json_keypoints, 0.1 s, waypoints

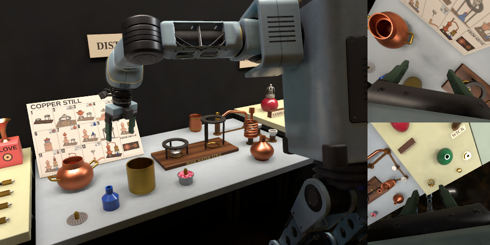R 483 -204 1126, 0 0 -100, 0 -100 0, 50. L 269 694 902, 11 16 -98, 70 -71 -3, 96. Base. Camera -722 577 1257, 94 -12 -31, -14 -99 -4
{"right": {"points": [483.3, -203.7, 1246.5, 482.8, -168.6, 1126.5, 482.7, -238.8, 1126.5]}, "left": {"points": [255.5, 674.9, 1020.1, 309.9, 652.6, 900.5, 228.5, 734.8, 904.2]}, "base": [0.0, 0.0, 0.000]}

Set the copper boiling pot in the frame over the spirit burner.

{"right": {"points": [482.8, -203.7, 1247.4, 482.9, -168.6, 1127.4, 482.8, -238.8, 1127.4]}, "left": {"points": [236.3, 722.4, 1022.1, 296.2, 708.9, 903.6, 206.6, 783.4, 907.2]}}
